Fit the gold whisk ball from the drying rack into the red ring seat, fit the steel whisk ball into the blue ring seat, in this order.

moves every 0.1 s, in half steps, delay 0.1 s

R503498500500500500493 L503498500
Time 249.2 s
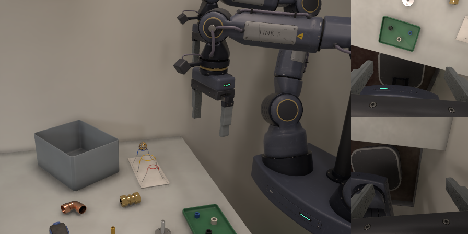C522 R525573547500600500453500588110e602524562 L522586455500600500453500588110e598529434

R491508495
R472524487500502500482
R451540477500506500500
R438552473500506500471
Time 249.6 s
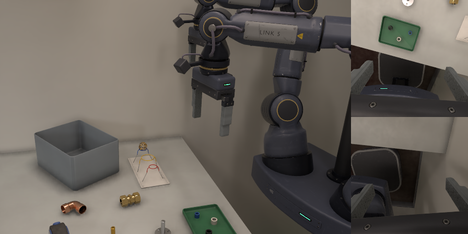C522 R519578544500600500455500589110e595523562 L522586455500600500453500588110e598529434

R430558469500506500500
R428560467501506502460
R427560466500508503500
R426560467500508503478
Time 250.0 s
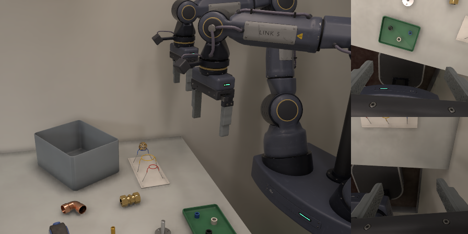C522 R503591538501600500460500592070e578523561 L522586455500600500453500588110e598529434

R426558467498506501500
R427558466498506501490
R430560469501506502500
R431564470501506502495
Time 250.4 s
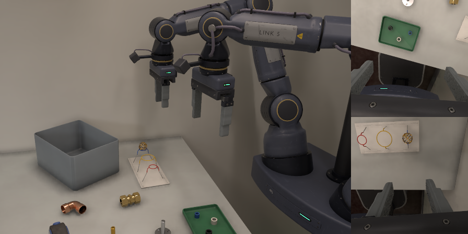C522 R487604531501600500464500593050e559528558 L522586455500600500453500588110e598529434

R438572473500506503500
R454578477
R474574487500502503500
R492560496
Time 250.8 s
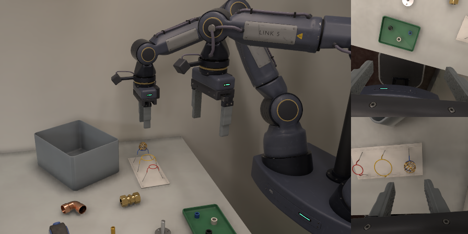C522 R477620527500600500467500594045e545534555 L522586455500600500453500588110e598529434

R500538500
R503514500500500500500
hold
hold
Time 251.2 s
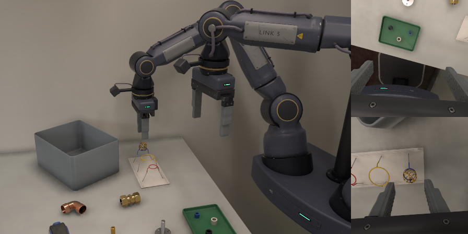C522 R477626527500600500467500594045e543535555 L522586455500600500453500588110e598529434

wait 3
R504496499
hold
R504496499
hold
hold
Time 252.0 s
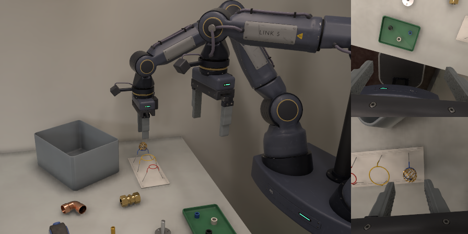C522 R477625527500600500467500594045e543535555 L522586455500600500453500588110e598529434

R502514499
R502532499
R500542500
R503540500
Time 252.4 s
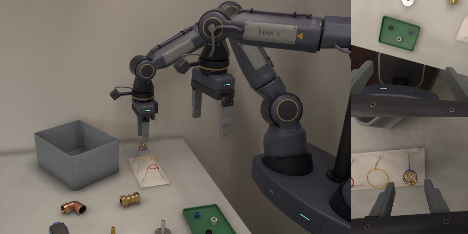C522 R477631527500600500467500594045e540536554 L522586455500600500453500588110e598529434

R503534500
R503528500
R502516499
hold
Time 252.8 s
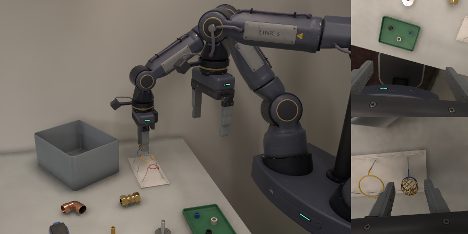C522 R477637527500600500467500594045e538538554 L522586455500600500453500588110e598529434

hold
R504498499500500500494
hold
hold
R502496499500500500494
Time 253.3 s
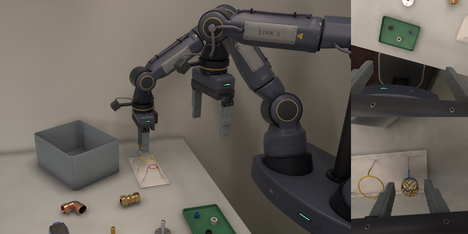C522 R477637527500600500467500594039e538538554 L522586455500600500453500588110e598529434

hold
R502498499500500500494
hold
R503498500501500502494
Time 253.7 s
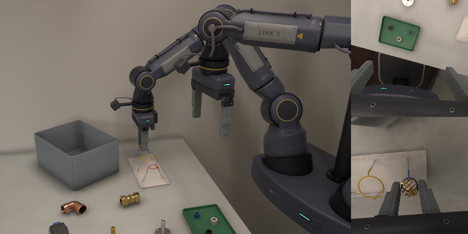C522 R477637527501600500467500594028e538538554 L522586455500600500453500588110e598529434

hold
hold
hold
hold
R502474499
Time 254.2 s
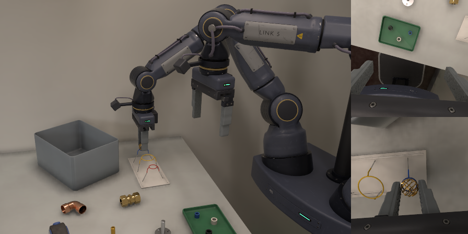C522 R477637527500600501467499594027e538538554 L522586455500600500453500588110e598529434

R503450495
R510440477
R518452455
R524474433
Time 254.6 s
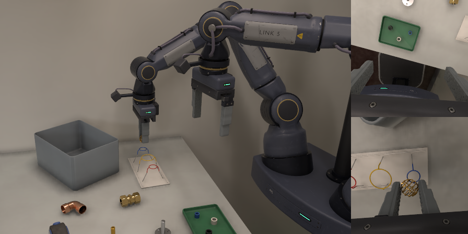C522 R478627522500600500467499594027e542535553 L522586455500600500453500588110e598529434

R528494419e491502482
R532506414
R531506417
R527504431
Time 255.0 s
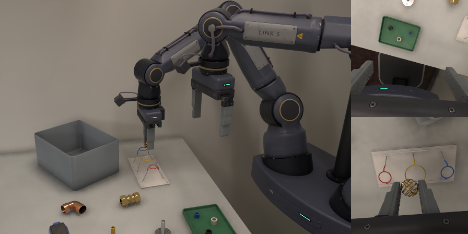C522 R484627505500600501467499594027e540535548 L522586455500600500453500588110e598529434

R520502448
R511500471
R505500491
hold
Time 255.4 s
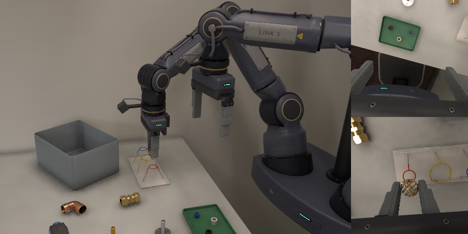C522 R486628498500600501467499595027e539535545 L522586455500600500453500588110e598529434

R503498500
R503500500
R502518499
R501536502499500498500
R501540502
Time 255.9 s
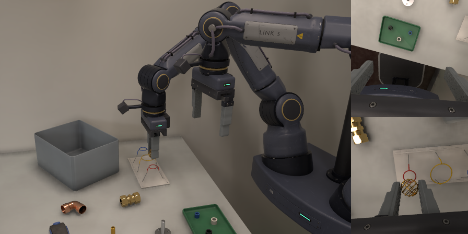C522 R486631497500600500467500594027e537537544 L522586455500600500453500588110e598529434

R501534502
R502522499
R502510499500500503517
hold
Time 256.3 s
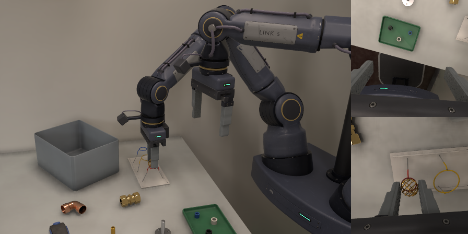C522 R486637498501600500467500595027e535538544 L522586455500600500453500588110e598529434

R503502500500500500500
hold
hold
hold
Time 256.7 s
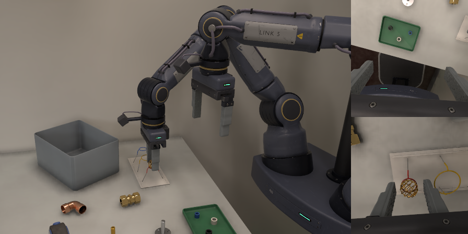C522 R486638498500600500467500595044e535538544 L522586455500600500453500588110e598529434

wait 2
R502470499
R502440499500500500503
R492416499498498501500
R477410500498494504509
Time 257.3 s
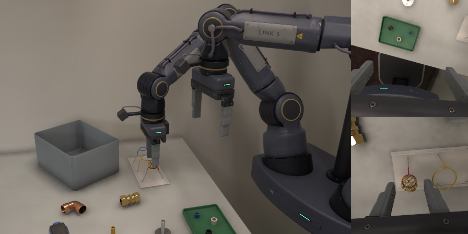C522 R486629498500600500467500594044e539535545 L522586455500600500453500588110e598529434

R447428504497488505500
R418456506493482508516
R398476506490476510500
R394484504490474513507
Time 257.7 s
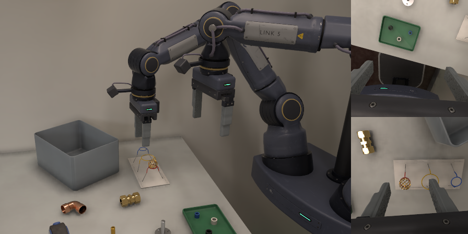C522 R473616499496600495458502590060e536538545 L522586455500600500453500588110e598529434

R395488506491476512500
R395488506491476512508
R394490504490476513500
R394490504490476513507
